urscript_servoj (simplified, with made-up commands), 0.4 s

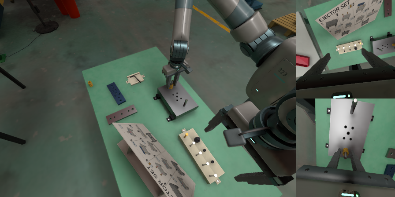R joints -39 133 21 134 -81 50 -33, 432 -330 100, 0 0 -100, 99 11 0, 38. L joints 120 29 -91 105 -61 96 -102, 513 99 342, 0 0 -100, 0 -100 0, 128. Torso joints 692. Base. Camera 736 95 741, -18 -50 -84, -94 35 -1
right: servoj([-0.6722, 2.3154, 0.3616, 2.3386, -1.4223, 0.8747, -0.5787])
right: rq_move(179)
left: servoj([2.0890, 0.5068, -1.5814, 1.8381, -1.0701, 1.6798, -1.7835])
left: rq_move(0)
set_torso([0.692])
set_base([0.000, 0.000, 0.0000])

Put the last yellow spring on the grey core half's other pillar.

right: servoj([-0.6386, 2.3101, 0.3671, 2.3396, -1.3838, 0.8976, -0.6028])
left: servoj([2.0893, 0.5070, -1.5811, 1.8390, -1.0698, 1.6797, -1.7829])
